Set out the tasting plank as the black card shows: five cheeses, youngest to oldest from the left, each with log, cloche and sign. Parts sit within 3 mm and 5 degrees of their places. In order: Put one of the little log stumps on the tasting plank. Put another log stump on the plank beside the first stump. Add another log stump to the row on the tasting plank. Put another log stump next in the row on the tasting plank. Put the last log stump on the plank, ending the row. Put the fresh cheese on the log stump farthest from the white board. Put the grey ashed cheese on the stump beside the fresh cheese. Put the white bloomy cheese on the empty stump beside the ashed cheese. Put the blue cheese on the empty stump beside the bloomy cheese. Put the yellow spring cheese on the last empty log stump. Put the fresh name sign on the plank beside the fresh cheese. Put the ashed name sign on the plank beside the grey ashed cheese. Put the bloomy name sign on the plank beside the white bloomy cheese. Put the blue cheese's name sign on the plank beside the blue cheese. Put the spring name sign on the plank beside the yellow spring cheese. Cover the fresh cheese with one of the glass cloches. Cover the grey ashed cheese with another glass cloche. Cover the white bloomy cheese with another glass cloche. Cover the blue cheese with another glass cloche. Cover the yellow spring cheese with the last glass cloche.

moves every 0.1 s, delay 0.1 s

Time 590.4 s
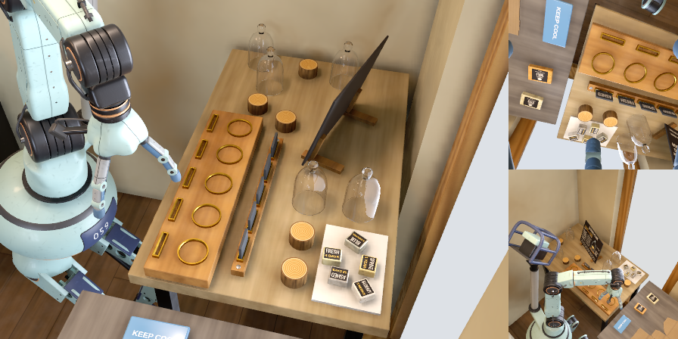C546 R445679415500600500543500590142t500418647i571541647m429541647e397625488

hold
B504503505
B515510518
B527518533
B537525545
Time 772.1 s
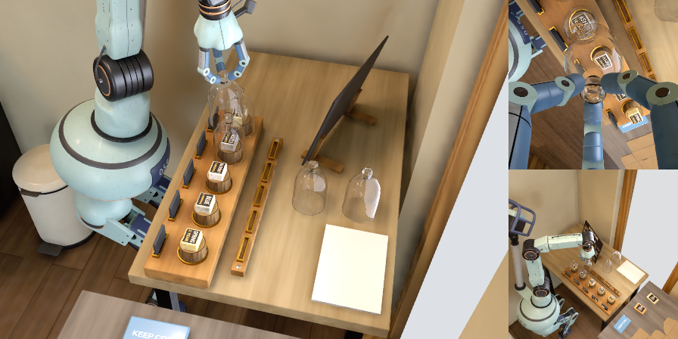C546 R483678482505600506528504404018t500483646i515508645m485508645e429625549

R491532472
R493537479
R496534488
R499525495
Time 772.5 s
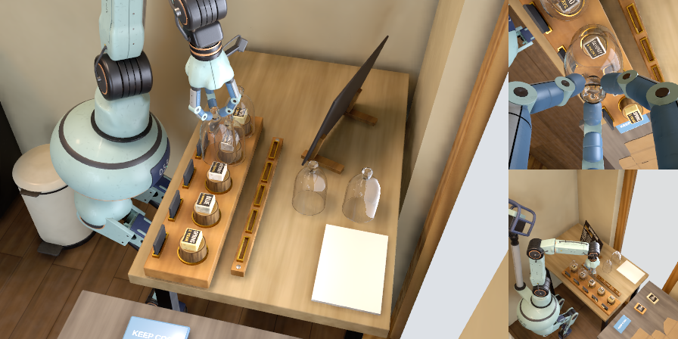C546 R480691473505600506528504404018t500483646i514508645m485508645e432625545

R499514499
hold
R500500500
hold
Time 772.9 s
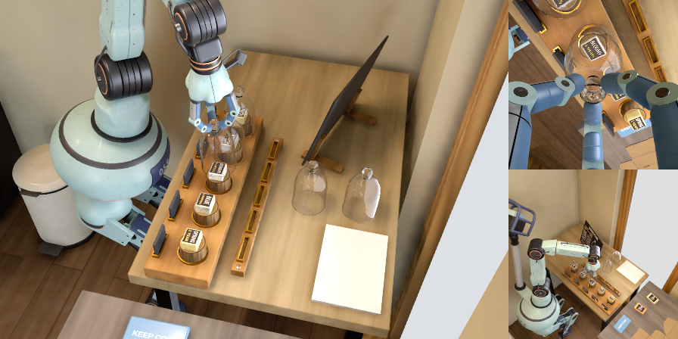C546 R479697472505600505528503404018t500483646i514508645m485508645e433625544

hold
R501503501499500501500
R501508501498500503500
R500514501
R500519500
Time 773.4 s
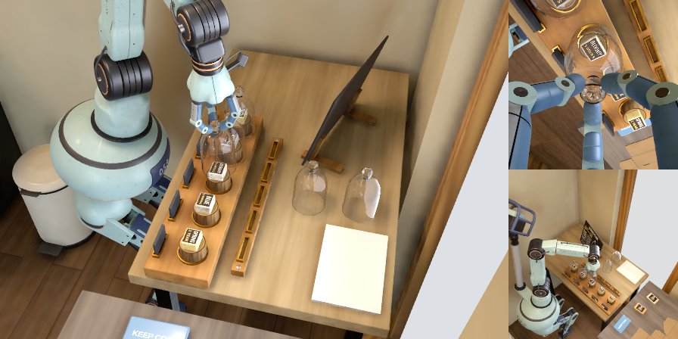C546 R480698472503600503528503404018t500483646i514508645m485508645e432625544

R500521500
R500520500
R500517500
R500514500
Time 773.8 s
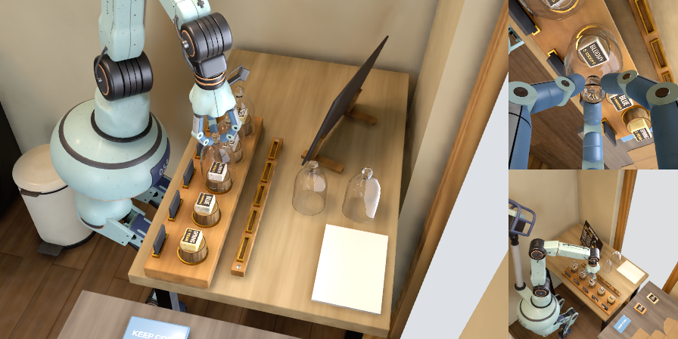C546 R480708472502600503528503404018t500483646i514508645m485508645e433625542

R500510500
R500507500
R500504500
R500502500
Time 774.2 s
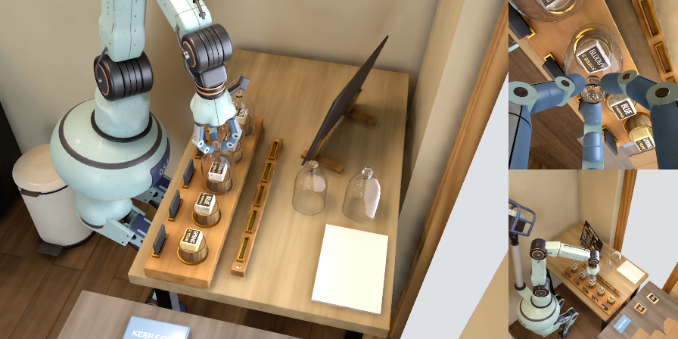C546 R480712472502600503528502404018t500483646i514508645m485508645e434625541

R500501500
Rt500515492m515488490
hold
hold
Rt500508497i491496496m508494496
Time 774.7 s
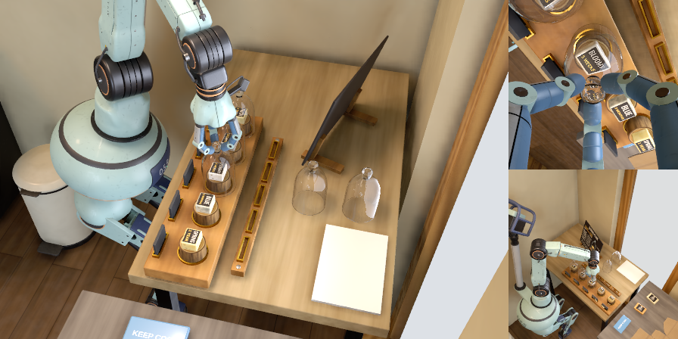C546 R480713472502600503528502404018t500483645i514508645m485508645e434625541

Rt500500501i500499500m501500500
Rt500498500i502501500m498501500
Rt500496500i503502500m497502500
Rt500492499i506504500m493504500
R500501500t500492500i508505501m493504501
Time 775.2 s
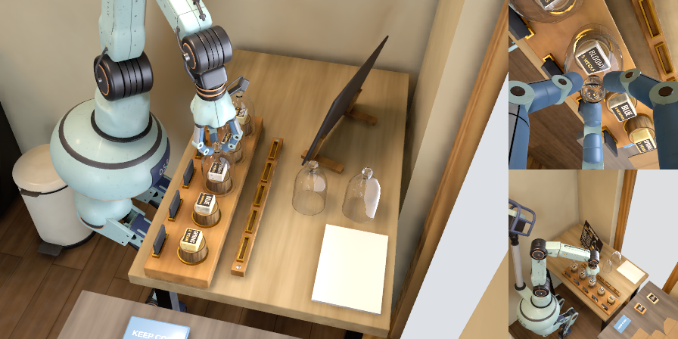C546 R480713472502600503528502404024t500480646i518509646m482509645e434625541

Ri506504501
Rm498502501
R500495500i501501500
R501487500
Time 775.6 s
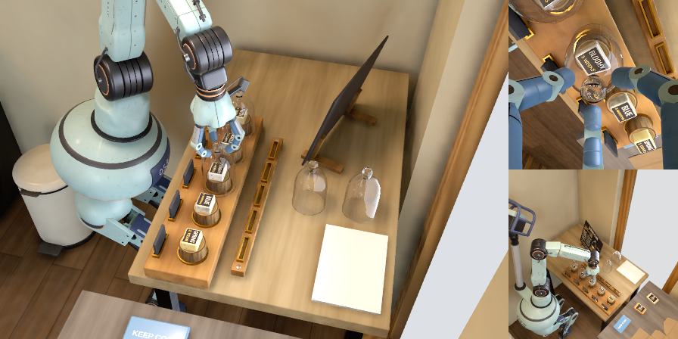C546 R480713472502600503528502404039t500473646i524514646m477513646e434625541

R507482499
R515482498
R526486496
R537490494
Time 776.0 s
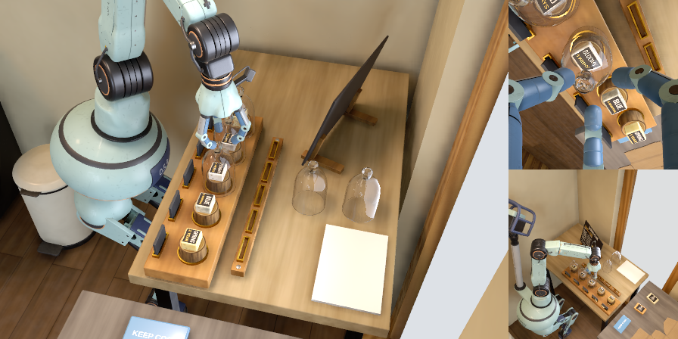C546 R486705471502600503527502404039t500473646i524514646m477514647e435626539

R545496493500500499500
R553501491
R558504491500500498500
R560506491
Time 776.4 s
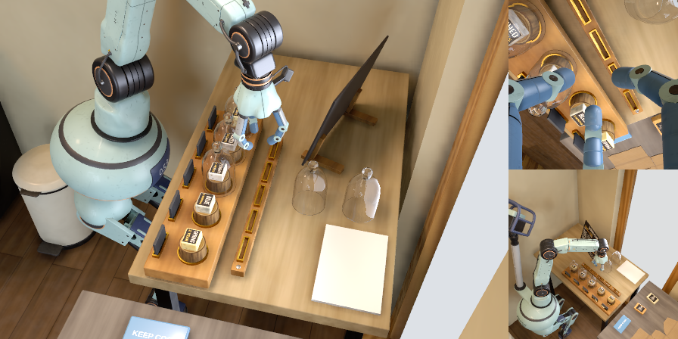C546 R506704468502600503527502404039t500473646i524514646m477514647e443628530

R560507491499500498500
R560508490499500498500
R560508490500500497500
R560508491500500497500
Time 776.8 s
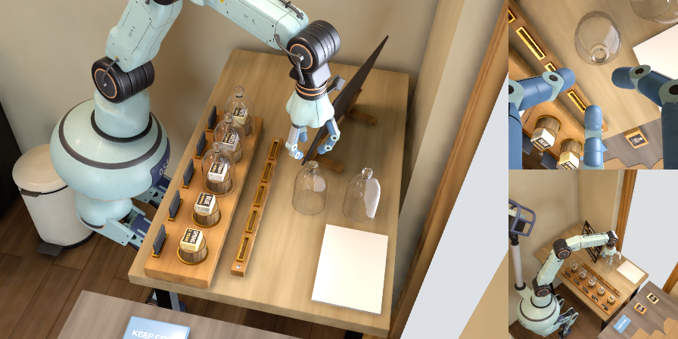C546 R532707464504600502527501404039t500473646i524514646m477514647e459637518

R556508491
R551508492
R541510493
R529512495499500498500
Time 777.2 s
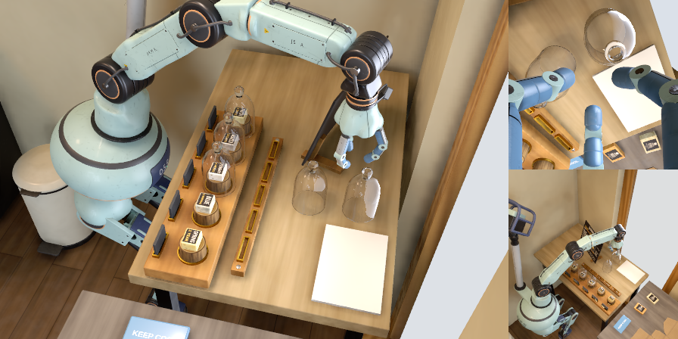C546 R558711460505600502527501404039t500473646i524514646m477514647e482660506

R517510497
hold
R501501499
hold
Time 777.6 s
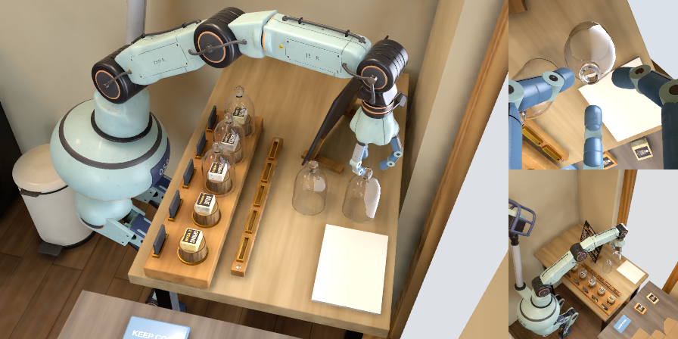C546 R562714460507600502527500404039t500473646i524514646m477514647e485665504

hold
R500506501
R500513502501500500500
R500516502
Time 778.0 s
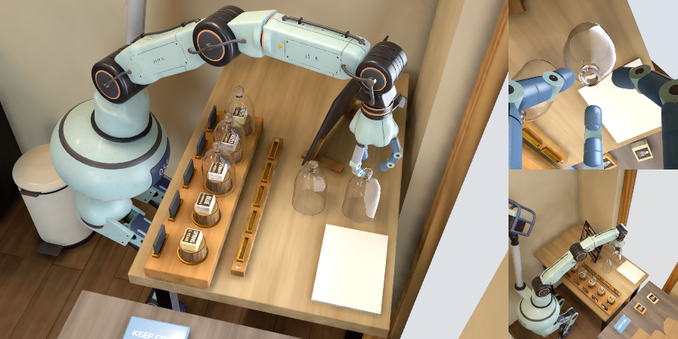C546 R562716460507600502527500404039t500473646i524514646m477514647e485665504

R501516500
R500513500
R500509500
R500504500
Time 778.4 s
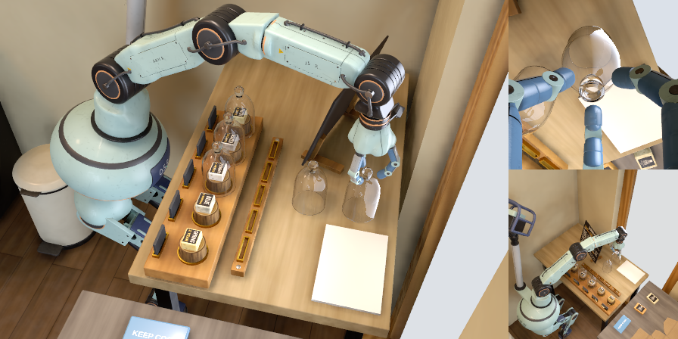C546 R562722460507600502527501404039t500473646i524514646m477514647e484664505

hold
R500500500
hold
Rt500505500i495498500m505497500
Rt500511500i490494500m510494500
Rt500511500m510494500
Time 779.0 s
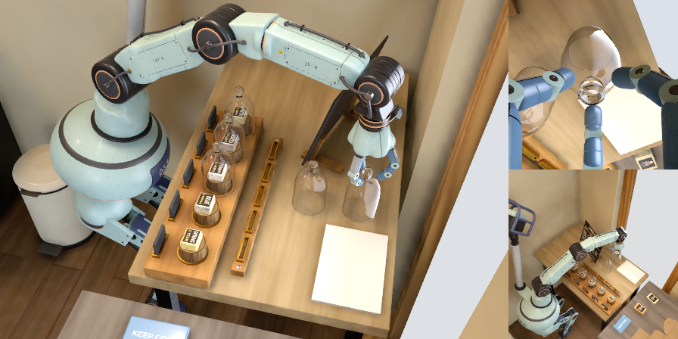C546 R562723460507600502527500404037t500474646i523513646m477513647e484664505

Rt500511500i490494500m510494500
Rt500500499i499499498m502499498
Rt500506496i491495494m510494493
Rt500513492i484491489m517490488
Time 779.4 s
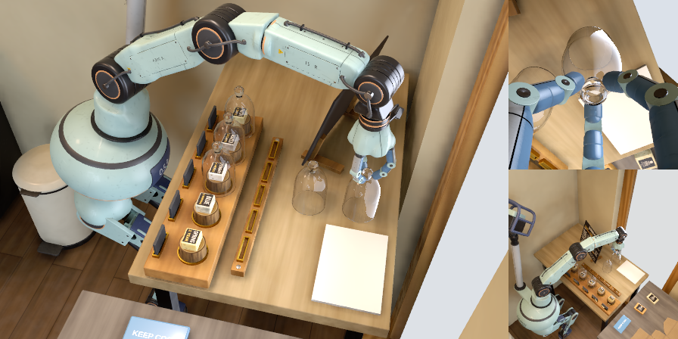C546 R562723460507600502527500404021t500482648i516509648m484509648e484664505

Rt500515491i481490488m519489487
Rt500514492m518489488
hold
R500497500m517489489
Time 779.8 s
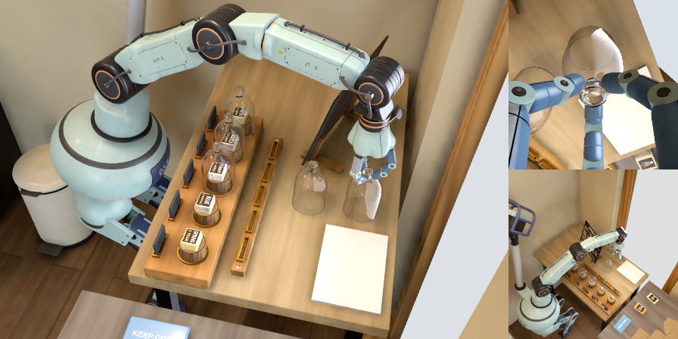C546 R562723460507600502527501404018t500483645i515508645m486508645e484664505

R498489499
R496481497
R488472491
R479467483
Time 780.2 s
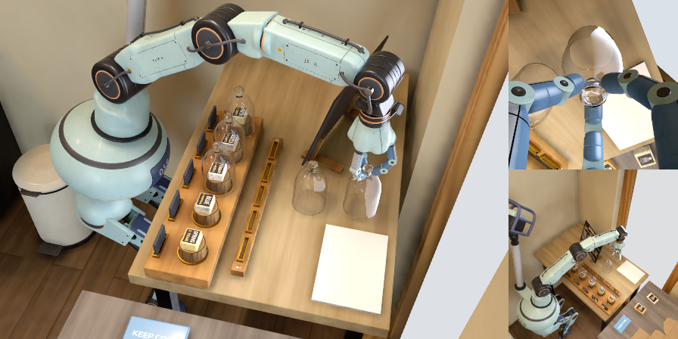C546 R561719459507600502527500404018t500483645i515508645m486508645e484664504

R471463476
R466463472
R461465472
R456470474
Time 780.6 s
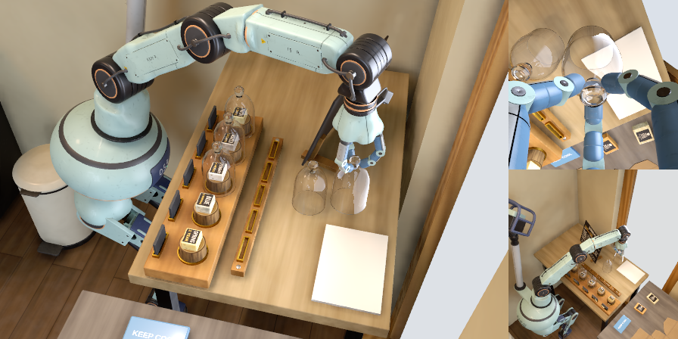C546 R550703450507600502527500404018t500483645i515508645m486508645e478660500

R451477478
R447482481
R446489487
R445495492
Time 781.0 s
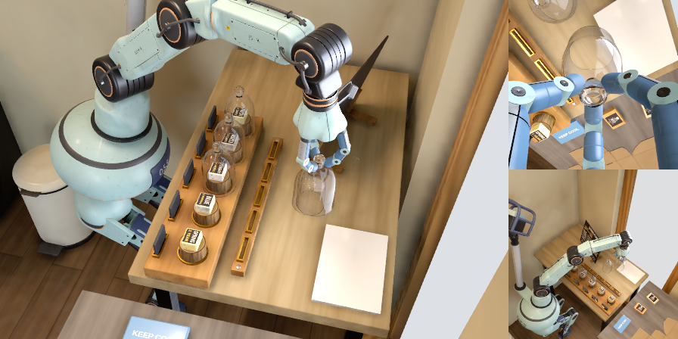C546 R528692440507600503527501404018t500483645i515508645m486508645e466650500

R444499499
R443502504i482491490m516488489
R442504510499500500500
R443506514
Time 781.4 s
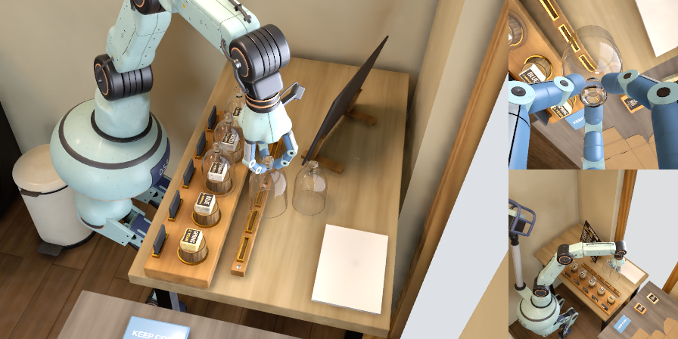C546 R503692438507600503527500404018t500483645i515508645m486508645e452637510

R447507517
R454507516
R465506513
R476504510
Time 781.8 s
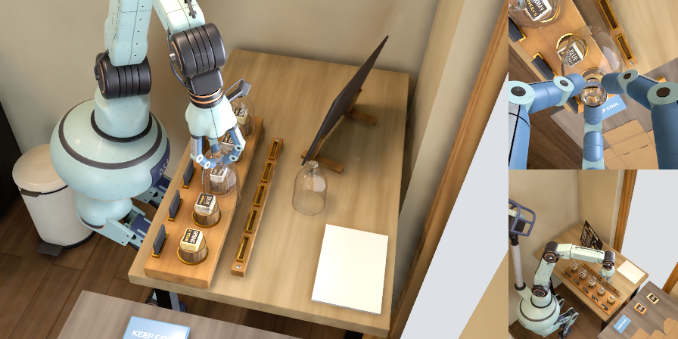C546 R480695445508600502527499404018t500483645i515508645m486508645e441629525

R488502505
hold
hold
hold
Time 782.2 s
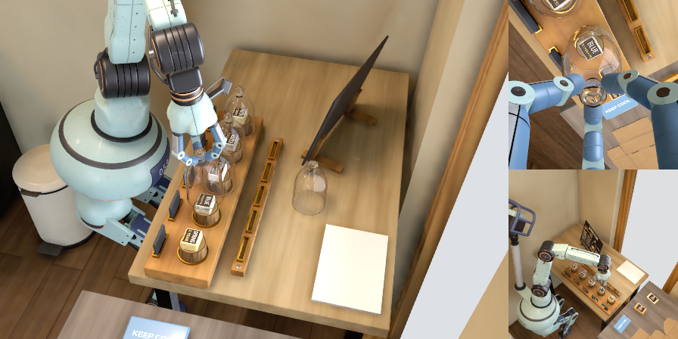C546 R473697448508600502527500404018t500483645i515508645m486508645e439627529

R500503501500500501500
R500509501
R500516500
R500521500
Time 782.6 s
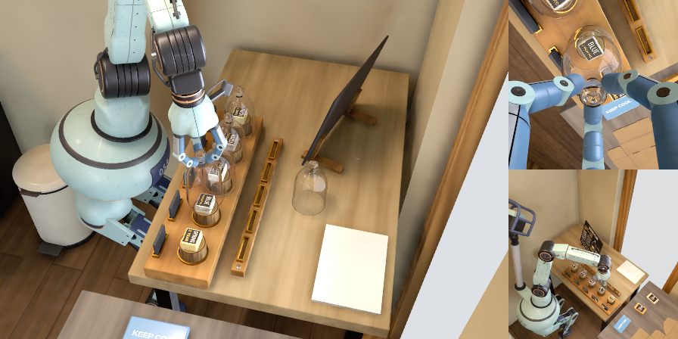C546 R473698448507600502528500404018t500483645i515508645m486508645e439628529

R500523500
R500523500
R500518500
R500514500
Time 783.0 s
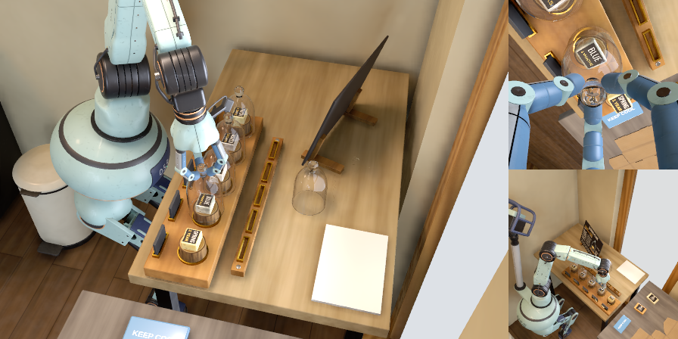C546 R473710448506600502528500404018t500483645i515508645m486508645e440628527

R500511500
R500508501
R500505500
R500502500
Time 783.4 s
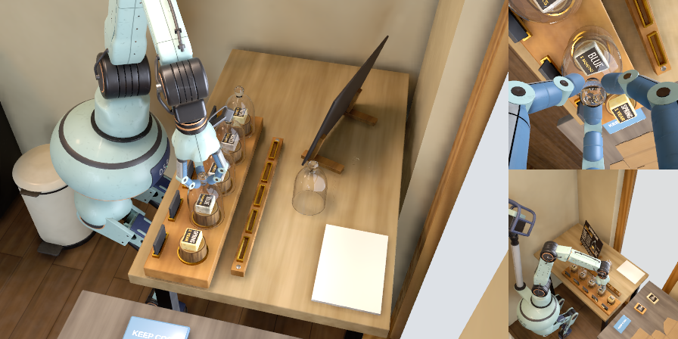C546 R473714448506600502528500404018t500483645i515508645m486508645e440628526

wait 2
R500501500t500507497i491495496m508493495
Rt500501500i499500500m501500500
Rt500498500i502501500m498501500
Rt500496500i503502500m497502500
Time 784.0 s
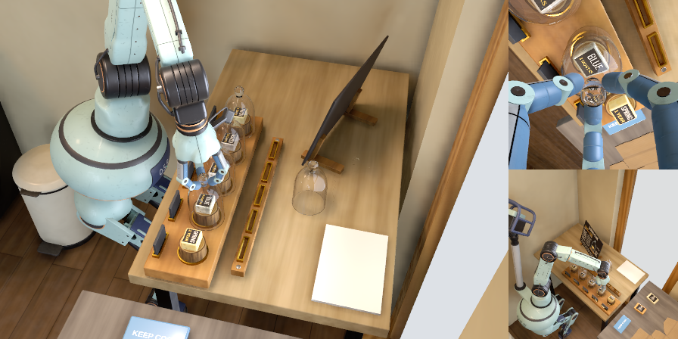C546 R474715448506600502528500404021t500481645i517509646m485509646e441628526

Rt500493500i506503500m492504500
Rt500492501i507504501m492504501
Rt500495501
Ri502502501
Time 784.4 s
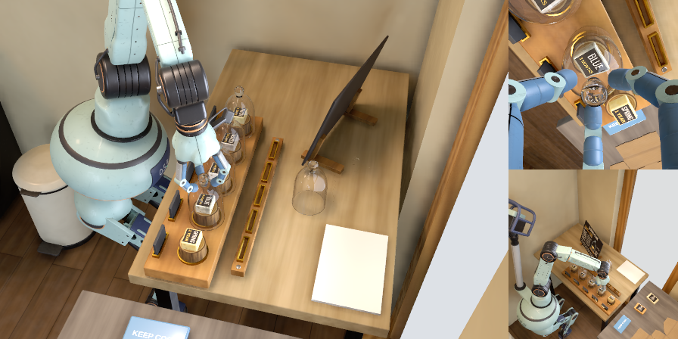C546 R473715448506600502528500404035t500474646i522512646m478512646e441628526

R500495500
R500487500
R504480501
R511475503
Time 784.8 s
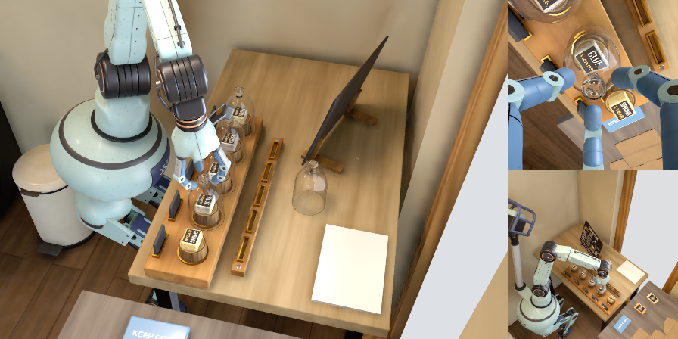C546 R474711448506600502527500404038t500473646i523514647m476513646e440628526

R519477506500501500500
R526484508501503500500
R534492510501505500500
R541499512501506500500
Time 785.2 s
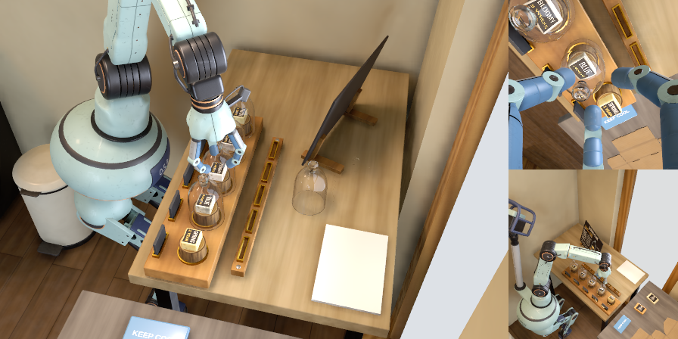C546 R483702451506600502524501403038t500473646i523514647m476513646e441628528

R547504514501508500500
R552509515501510500500
R555512516501511500500
R557513516501512500500
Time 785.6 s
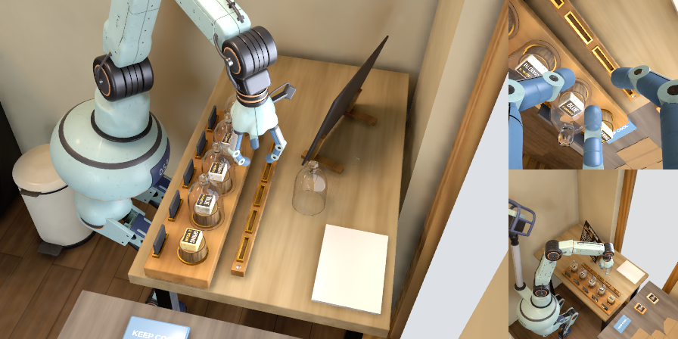C546 R505705457505600502511502401038t500473646i523514647m476513646e446630524

R554513515501511499500
R547512514501509499500
R538513512501506499500
R526515507501504499500
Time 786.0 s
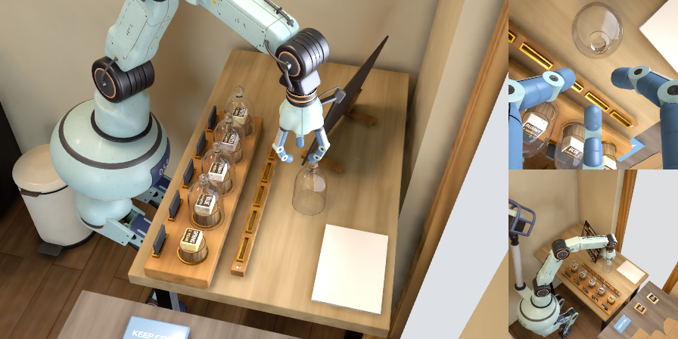C546 R529711464505600503495503400038t500473646i523514647m476513646e459637518

R515512504
R506506502
hold
hold
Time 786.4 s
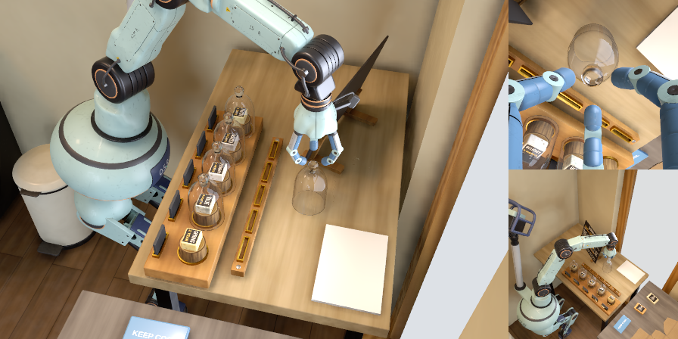C546 R533714466506600503494504400038t500473646i523514647m476513646e462639517

R500506500
R500513500500501500500
R499516500
R500515500
